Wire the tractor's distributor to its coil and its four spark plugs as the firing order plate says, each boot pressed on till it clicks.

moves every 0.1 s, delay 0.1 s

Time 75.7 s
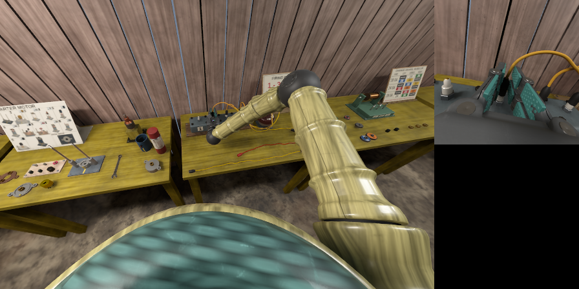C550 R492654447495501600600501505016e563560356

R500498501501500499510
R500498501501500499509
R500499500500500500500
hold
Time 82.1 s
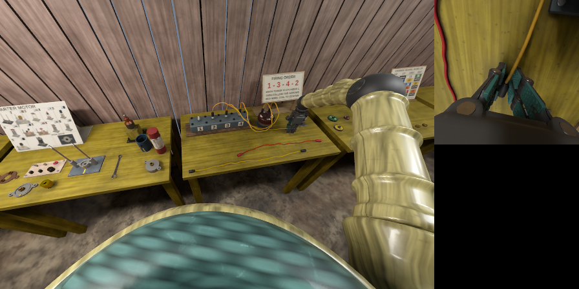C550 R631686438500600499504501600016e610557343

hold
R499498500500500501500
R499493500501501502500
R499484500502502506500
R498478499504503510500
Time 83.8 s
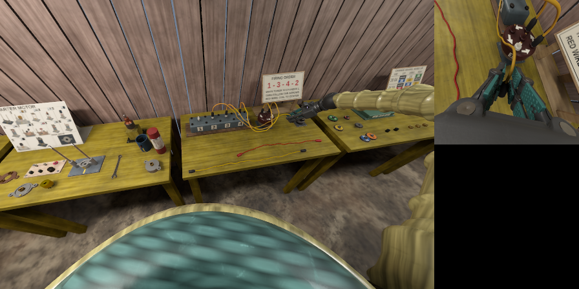C550 R618655435441574533536487593016e648549313

R479484497507506517500
R478485498507506517500
R477487499507506517500
R476488500507506517500
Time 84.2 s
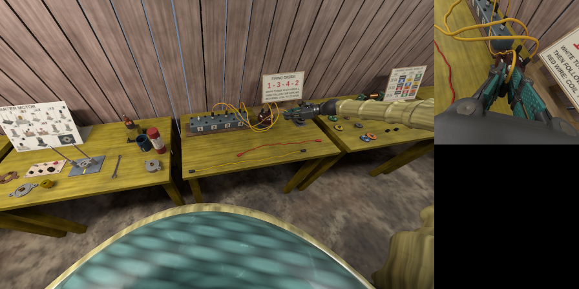C550 R609648434429554545547489587016e657556304

R476491501507506517500
R476493502507506517500
R475496504508506517500
R475498507508506517500
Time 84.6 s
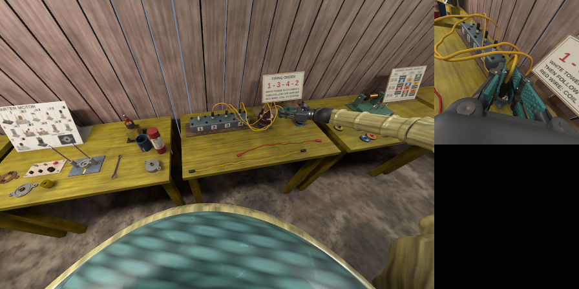C550 R599643435423531556557493582016e663569298

R477501510507506516500
R478503512506506514500
R478506514504505511500
R480507515503503507500e488529512
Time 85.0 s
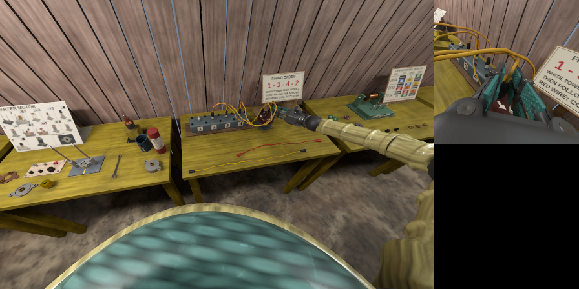C550 R589643439424507565565500576016e663587297

R484506513e490520509
R489504509e493509507
R495501504
hold
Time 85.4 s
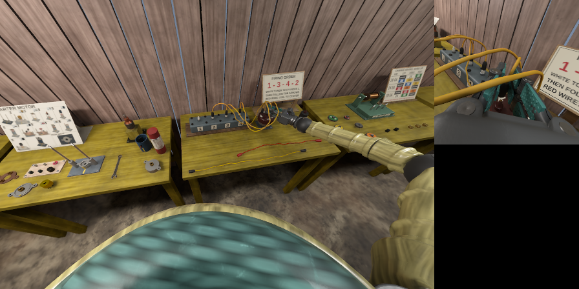C550 R583646445426501567567502574016e659595301

hold
hold
hold
R498499499
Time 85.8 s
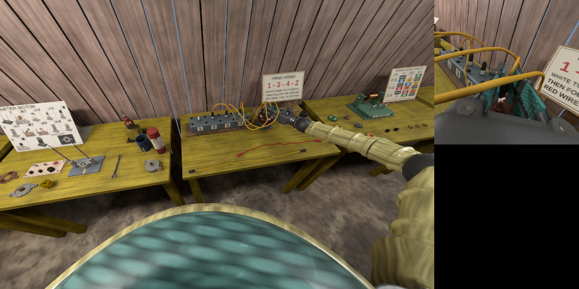C550 R582646445426501567567502574016e658595302

hold
R498499500
hold
hold
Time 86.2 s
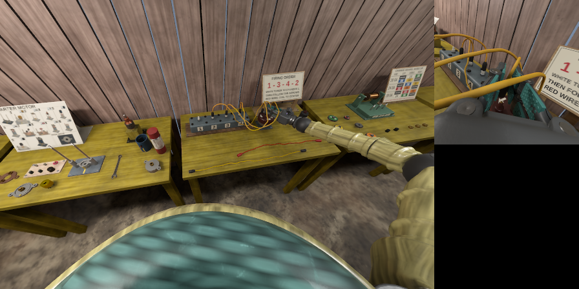C550 R582646445426501567567502574016e658595302

hold
R498501501498500498500
R498503503495500494500
R497504505491500490500
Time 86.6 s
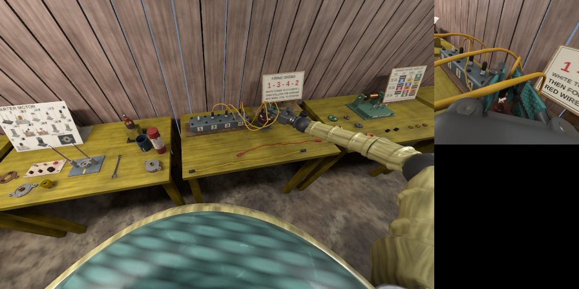C550 R582646445426502567567502574016e658595302

R496505506488500488500
R497506506488500487500
R498507505490499488500
R499509503494500492500
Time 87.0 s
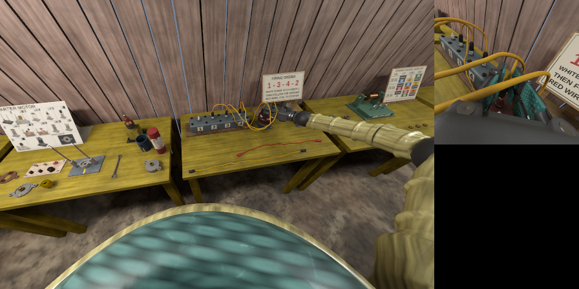C550 R581649448428524565567502574016e656580308

R499510501497500497500
R500513499
R500515499
R499514499
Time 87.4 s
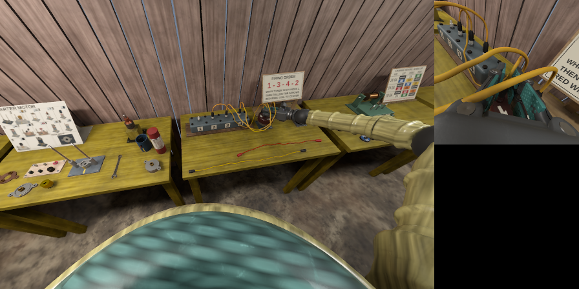C550 R581653448429533563567502574016e653575312

R498513500
R498512500499500499500
hold
hold
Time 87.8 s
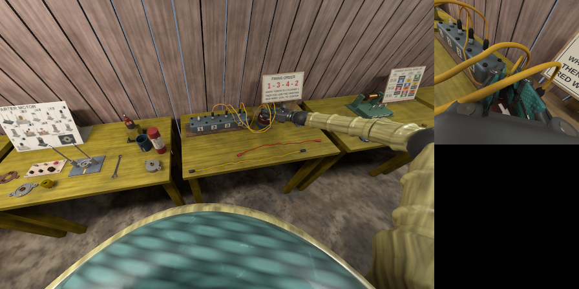C550 R581655449429532563567501574016e653578313

hold
R499505500
R499499501
R499498501
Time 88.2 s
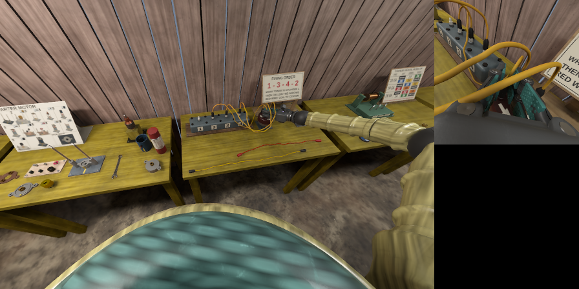C550 R581655449430532563567501574016e653577312

hold
hold
R499498501500500500510
R499498501500500500509
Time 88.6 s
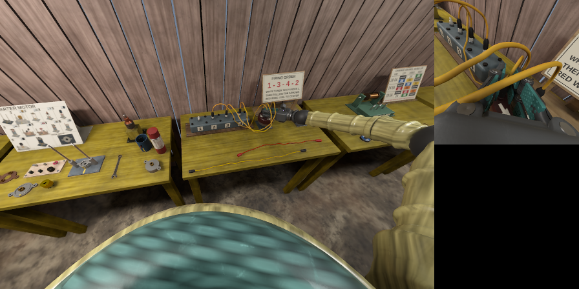C550 R581654448430533563567502574016e652575312

hold
hold
R502499497
R506499494
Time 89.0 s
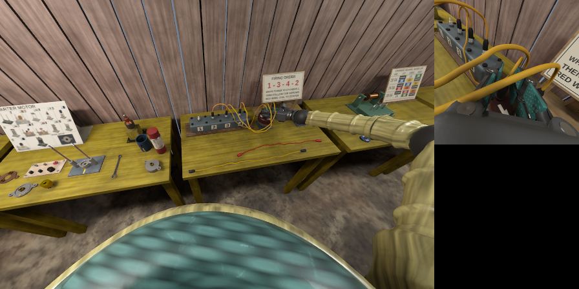C550 R581654449430533563567502574025e652575312

R513498488500499498500
R521497481499497495500
R527495477497495491500
R530496476495492487500
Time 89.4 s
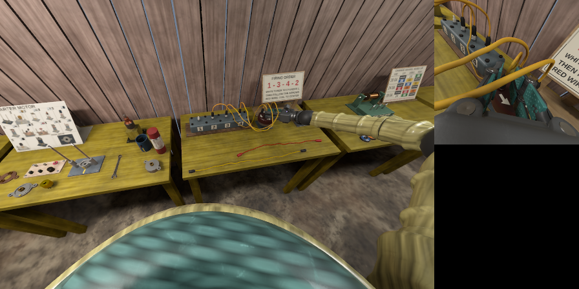C550 R587653443430536561566500575025e656571308

R533497477494491485500
R536499479494491484500
R538500480494490483500e491462501
R538500482494490483500e489466503
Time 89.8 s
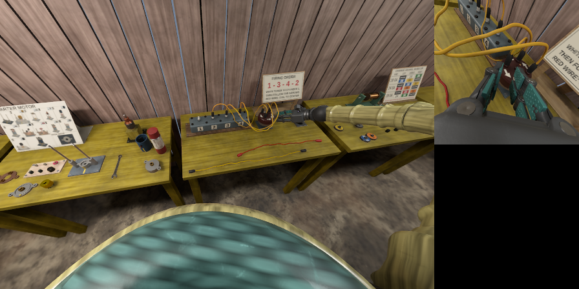C550 R602653433432554550556493583025e656553306

R539501483493491483535e486468506
R540501485493491482500e484471508
R540502487494490482500
R540504488494490483500
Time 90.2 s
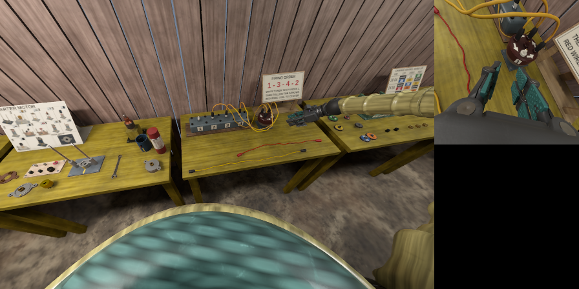C550 R619653426442574535541489590043e651540307

R541505489493491483500
R541506490493491482500
R541507491494490482500
R540510492494490483500
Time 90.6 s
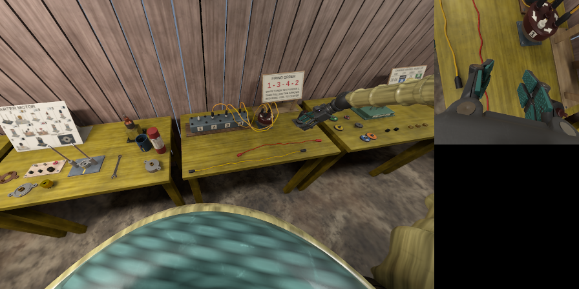C550 R637655420458588521525489596060e644534312

R540513493494491483500
R539516493494491482500e484504517
R536519494494491483500
R531522494494491484500
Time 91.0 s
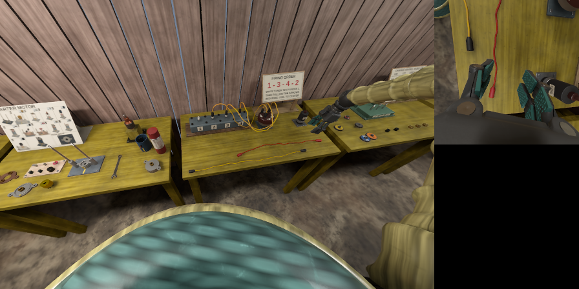C550 R655661417479597508509493599060e637534318

R524521496495492486500
R515516498497495489500
R508510498498497493500
R502503499
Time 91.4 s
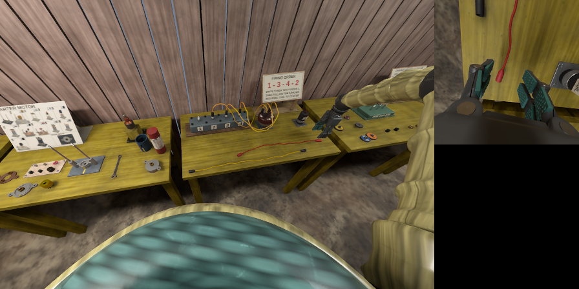C550 R666670415498600500497500600060e632539325

hold
hold
hold
R499505499500502500468
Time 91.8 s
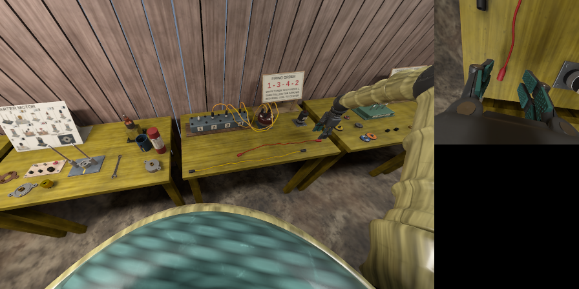C550 R667671415500600499496501600060e630539326

R499512498500503500500
R499520497500504500500
R499525497500505500500
R499524498500504500500
